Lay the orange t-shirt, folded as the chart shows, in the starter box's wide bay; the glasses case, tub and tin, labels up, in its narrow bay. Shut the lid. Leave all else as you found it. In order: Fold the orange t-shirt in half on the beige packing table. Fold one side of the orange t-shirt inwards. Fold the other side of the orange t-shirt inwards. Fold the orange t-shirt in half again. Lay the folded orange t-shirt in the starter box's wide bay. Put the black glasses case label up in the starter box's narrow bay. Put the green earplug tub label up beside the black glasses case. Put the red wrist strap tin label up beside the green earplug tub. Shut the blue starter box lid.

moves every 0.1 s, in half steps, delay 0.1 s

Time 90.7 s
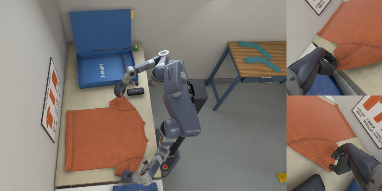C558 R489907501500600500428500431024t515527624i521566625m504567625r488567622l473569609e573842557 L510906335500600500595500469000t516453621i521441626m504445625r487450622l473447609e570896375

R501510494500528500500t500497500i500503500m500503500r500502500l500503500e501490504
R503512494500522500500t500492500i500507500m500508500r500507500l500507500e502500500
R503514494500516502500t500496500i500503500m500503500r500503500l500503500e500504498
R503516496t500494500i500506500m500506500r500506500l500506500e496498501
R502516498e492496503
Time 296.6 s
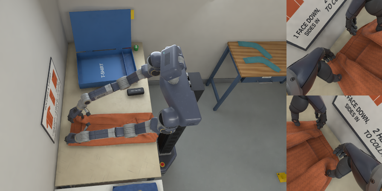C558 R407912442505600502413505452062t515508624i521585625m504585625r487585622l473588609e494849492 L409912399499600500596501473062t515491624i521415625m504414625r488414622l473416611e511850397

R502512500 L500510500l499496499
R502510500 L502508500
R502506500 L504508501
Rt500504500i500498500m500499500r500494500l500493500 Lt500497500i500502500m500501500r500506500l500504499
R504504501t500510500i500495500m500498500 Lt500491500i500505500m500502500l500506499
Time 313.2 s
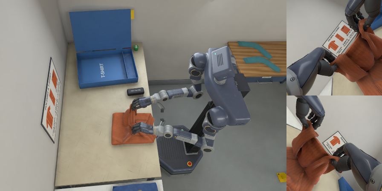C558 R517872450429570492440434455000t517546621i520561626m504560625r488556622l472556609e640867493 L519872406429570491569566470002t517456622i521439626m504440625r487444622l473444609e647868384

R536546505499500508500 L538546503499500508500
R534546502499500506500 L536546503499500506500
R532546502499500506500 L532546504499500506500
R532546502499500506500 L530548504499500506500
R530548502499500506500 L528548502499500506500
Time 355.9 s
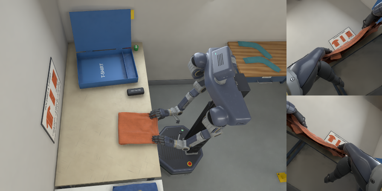C558 R560927459417549472454413484096t515488623i521601625m504606625r487607621l472603603e648864505 L565927412414550508550587495096t515512623i521395624m504394625r487393622l472395602e661861410

Li500506502
Li500507502
hold
Li499506501
Li499507501m500499500
Li499507502
Li500508502
Rt500503501i499487503m500497500r500497500l500499500 Lt500499500i500509503m500502500r500502500l500501501
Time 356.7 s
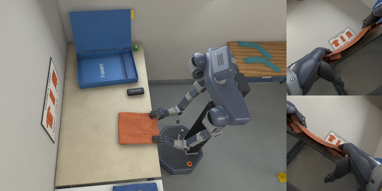C558 R560927459417549472454413484096t515488623i521601625m504607625r487607621l472603603e648864505 L565927412413550508549587495096t515512623i521398625m504393625r487393622l472395602e661861410

R502502500t500502501 L500500500t500497501i500506501m500502500r500509500l500506503
R500500500t500504501i499485503m500495500r500496500l500499501 L500498500t500497501i500502500r500506500l500504502
R500500500t500503501i500486503 L498496500t500495501i500498499r500505500l500503502
R500500500t500504500i500491502r500497500l499500500 L496498501t500491502i500499500m500502501
R498500500t500504501i500499500r500493500l500496502 L496498501t500497500i500500499m500505500r500501500l500499500
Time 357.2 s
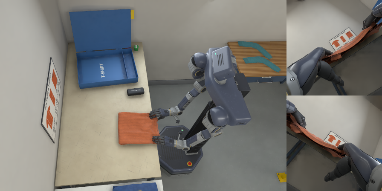C558 R559926458417549472454413484093t515492624i520598626m504602625r487602621l472601604e649863506 L565926412413549508549587495095t515508624i521401626m504395625r487400622l472400605e661861411

R498500500t500501500i500504499m500498500r500498500l500499501 L498496500t500498499m500505500r500502500l500502501
R498498500t500504501i500502500r500496500l500497501 L498496500t500499499i500503499m500504499r500503500l500503501
R498496500t500513502i500495501m500496501 L498494500t500497500i500505500m500505500r500504500l500504502
R498496498t500504500i500495500m500494501r500496500l500498501 L498494500t500497500i500506500m500505500r500504500l500502501
R498496498t500501499i500493499r500496501l500499500 L498496500t500496501i500502501m500501501r500505500l500502501
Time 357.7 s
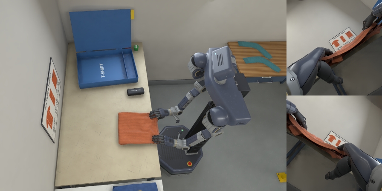C558 R559925458418550472453413484086t515499625i521599626m504599625r487597621l473594607e650863506 L564925412414550508550587495085t515502624i521402625m504401625r487403622l472405607e662861411

R498496500m500496500r500496501l500499500 L498496500t500487501i500506501m500503500r500505500
R498496500t500501499i501495498m500496499r500495500l500498501 L498496500t500496500i500505500m500505500l500503501
R498496500t500504500i501498500m500496500r500496500l500498501 L498494500i500503500r500504500l500503501
R498496500t500505500i500495500m500495500r500495500l500496501 L500494502t500500499i500503500m500505500r500505500l500503501
R500496498t500505500i500494500m500495500r500496500l500496501 L500496502t500498500i500504500m500505500l500503501
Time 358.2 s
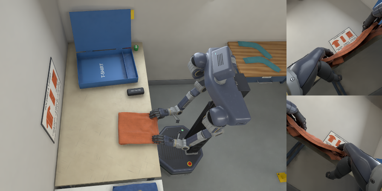C558 R558924458418550472453413484076t515502624i521593625m504593625r487590622l473592608e650863506 L563924412414550508550587495072t515494625i521408625m504407625r487409622l472409608e663860411

R500496498t500504500i500494500m500495500r500495500l500496501 L500496500t500496500m500505500r500505500l500504501
R502496500t500504500i500495500m500495500r500496500l500497500 L502496500t500496500i500504500m500505500r500504500l500504500
R502494500t500504500i500494500m500495500r500496500l500496500 L504496501i500504500m500505500r500505500l500504500
R504494499t500504500m500495500r500496500l500496500 L504494501t500497500i500504500m500505500r500504500l500503500
R504496499t500504500i500495500m500495500r500495500l500496500 L504494501t500496500i500504500m500505500r500505500l500504500
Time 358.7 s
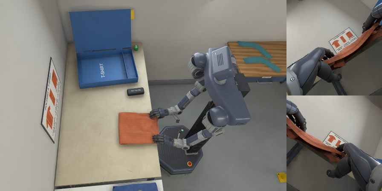C558 R558922458418550472453413484063t515508624i521587625m504586625r487584622l473585609e651862506 L563923412414550508550587495062t515490625i521413626m504414625r487416622l473415609e664859412

R504496501t500504500i500495500m500495500r500496500l500496500 L504496501t500496500i500504500m500505500r500504500l500504500
R504494501t500504500i500495500m500495500r500495500l500496500 L504496501t500496500i500506500m500505500r500505500l500504500
R504494499t500504500i500495500m500495500l500497500 L504496501t500496500m500505500r500504500l500503500
R504496499t500504500i500495500m500495500r500495500l500496500 L504496501t500496500i500505500m500505500r500505500l500504500
R504496501t500504500i500495500m500494500l500496500 L504494501t500496500i500505500m500505500r500505500l500504500
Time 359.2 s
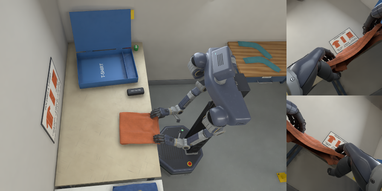C558 R559921458418550472453413484051t515514624i521581625m504580626r487577622l473579609e653861507 L564921412414550508550587495050t515485625i521420626m504421626r487422622l472421609e665859412

R504496501t500504500i500494500m500494500r500495500l500496500 L504494501t500496500i500505500m500506500r500505500l500504500
R504496501t500504500m500494500l500496500 L504496501t500496500i500505500m500506500r500504500l500504500
R504496499t500504500i500494500m500494499r500496500l500496500 L504496501t500496500i500506500m500506500r500505500l500504500
R504496499t500504500i500495500m500494499r500496500l500496500 L504496501t500496500i500506500m500506500l500504500
R504496501t500504500i500495500m500494499r500495500l500496500 L506496501t500495500i500506500m500506499r500505500l500505500
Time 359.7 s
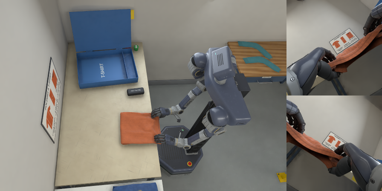C558 R560920458418550472453413484039t515520624i521575625m504573626r487571622l473572609e654860507 L565920412414550508550587495037t515479625i521426626m504428626r487429622l472427609e666858413

R504496501t500504500i500494500m500494500r500496500l500496500 L506496501t500495500i500506500m500506499r500504500
R504494499t500505500i500494500m500495500r500496500l500496500 L504496501t500495500i500507500m500506499r500505500l500504500
R504494499t500505500i500494500m500494500r500496500l500496500 L502494500t500495500i500507500m500506500r500504499l500504500
R504496501t500505500i500493500m500494500r500496500l500496500 L504496501t500495500i500507500m500506500r500505499l500505500
R504496501t500505500i500493499m500494499r500496500l500496500 L504496501t500495500i500506499m500506500r500504500
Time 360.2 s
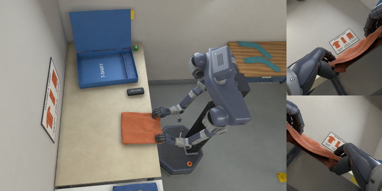C558 R561918458418550472453413484026t515527625i521568626m504566626r487564622l473566609e655860508 L566918413414550508550587495023t515472625i521434626m504435626r487436622l472434609e668857413

R502496500t500505500i500492499m500493499r500496500l500495500 L502496500t500498499i500505499m500503499r500505500l500504500
R500496498t500505500i500492499m500493499r500496500l500496500 L502496502t501486495i500512496m500506497r500508500l500507500
R498496498t500505500m500494500r500495500l500496500 L500496502t502475490i499517494m500508496
R498496500t500505499i500493499m500493499r500494500l500495500 L498496500t503472488i499518493m500509496
R498496500t500506499i500493499m500493499r500494500l500495500 L498498500
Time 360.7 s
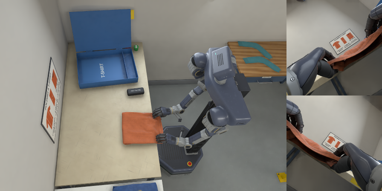C558 R561917458418550472453413484013t515533625i521561626m504560626r487558622l472560609e656859508 L567917413413550508549587495006t516462622i521441625m504441625r487444622l472443610e669856414

Rt500507499i500493499m500492498r500494500l500494500 Lt503478490
Rt500505499i500496499m500496498 L500500500t503478490i500518493m501508497l500501500
Rt501518494i499489496m501493496l500497500 Lr501503499
Rt503529488i499483493m501489495r501497499l500498500 Lt503478490i499519493m501509497l500502500
Rt504533485i498480492m501488495 Lr500504499
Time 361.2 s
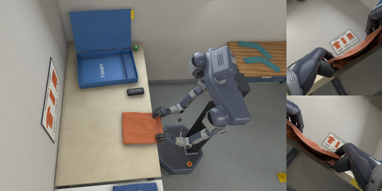C558 R561916458418550472453413484009t515534625i521559626m504557626r487551622l472552609e656859508 L566916413413550508549587495004t516460622i522441626m504441625r487444622l472444609e669855414

R500502500 Lt502477489
Lt502476489i498520492m500509496l501501500
Rt504530486m500487494 Lr501504499
hold
Lm500510496
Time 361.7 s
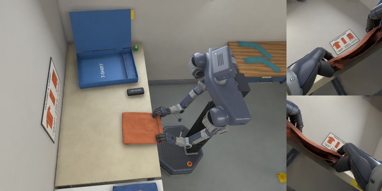C558 R561916458417549472453413484006t515538624i517559626m504557627r487551622l472551609e656859508 L566916413413549508549587495004t516460622i520441626m505442625r487445622l473446610e669855414

Ri503479492
Ll500501500
Rl501499500 Lt503475488
Rr500497499
Rt501531485
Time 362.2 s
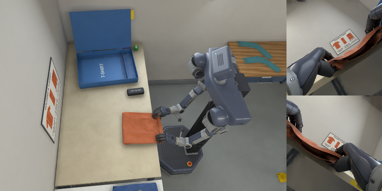C558 R561916458417549472454413484005t518537624i525558626m503557627r487550622l473550609e656859508 L566916413413549508549587495004t515460622i519441626m504442625r487446622l473447609e669855414

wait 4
R502498498 L500498498
R502492498 L500490498
R500484498 L502482500
R500476500 L502476500i501521492
R500470500 L500470500
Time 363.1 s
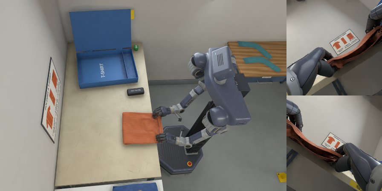C558 R561914458418550473453413484005t518537624i525558626m503556627r487549622l473550609e658858508 L566914413414550508550587495003t515460622i519441626m504442625r487447622l473447609e671854414

R500466500500500498500 L500466500500500498500r500503499
R498466500 L500468500
R498468500500500498500e514486514 L498468500500500498500t502474488m500510496l500501500
R496468499503500496500 L494466499500500498500
R494466499 L494466499501500496500
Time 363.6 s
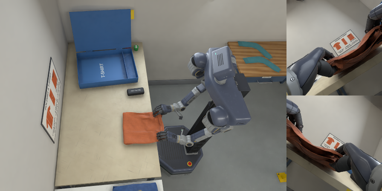C558 R561906458419551473451414484005t518538624i525558626m503556627r487549622l473550609e663854511 L566906413415551508551586495003t517460623i525442626m504443625r487448622l473448610e676850415

R492466499500500498500 L492468499499500496500i495520492r500503500
R492468499501500496500 L492468499
R490470499 L490470499500500498500t501473488
R490474499500500498500 L490474499501500496500t502473487i496521491m501510495l500501500
R492478499500500498500 L492478497t502472487
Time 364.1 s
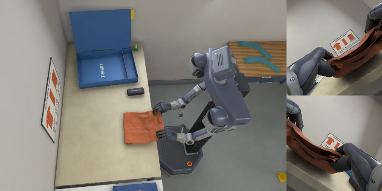C558 R559897457420554473448416483005t518538624i525558626m503556627r487549622l473550609e666851512 L564897413416554508554584495003t517461623i523442627m503443626r487450622l473448609e680846415

R494484499 L494484497r501502499
hold
L500498500500500500500
hold
hold
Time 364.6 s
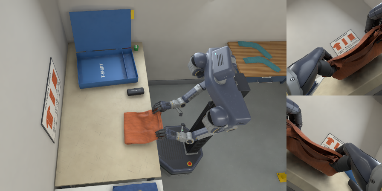C558 R557894457421555474448417483005t518538624i525558626m503556627r487549622l473550609e667850512 L563894413417556508555583495002t515460623i516442626m503444625r488450622l473449609e681845415

hold
R496490499502500498500 L496490499500500498500
R492478499503500496500 L490480499
R486466498501498496500 L486468498499500496500
R480458497501498496500 L482458498499500494500
R476450497503500494500 L476450497501500494500
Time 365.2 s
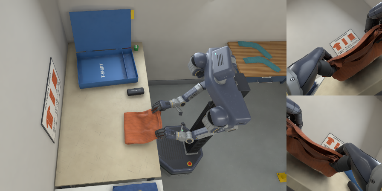C558 R556890457422557474446418481005t518537624i525558626m503556627r487549622l473550609e668849512 L561890412418557508557582495002t515460623i516442626m503444625r488450622l473449609e682845414

R476448497503500494500 L474448497501500494500
R474446497501500494500 L474446497499500494500
R474446497501500494500 L474446497499500494500
R474446497503500494500 L474446497499500494500
R472446496503500494500 L472446498499500494500
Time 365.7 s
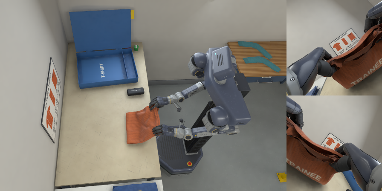C558 R549876456426562474441422480005t518537624i525558626m503556627r487549622l473550609e669849508 L554876412422562508562578494002t515460623i516442626m503444625r488450622l473449609e684846407

R472446496503498494500 L472446498499500494500
R472446498503498494500 L472448496499500494500
R472446498503498494500m502488494 L472448496499500494500
R472446498501498494500 L472446496499500494500
R472446498501498494500 L474444499499498494500
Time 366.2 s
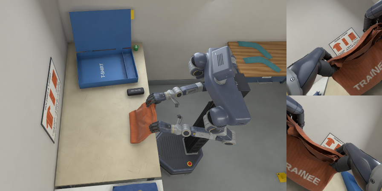C558 R541862456430567476437426477005t518537624i525558626m503556627r487549622l473550609e666853500 L547862411426567507567574493002t515460623i516442626m503444625r488450622l473449609e677854390

R470444500503498492500 L472444500499498494500
R469446502503498492500 L471446502499498494500
R469448502501498494500 L471450502499498492500
R469452502501498494500 L471452502499498492500
R467454504503498494500 L471454504499500494500
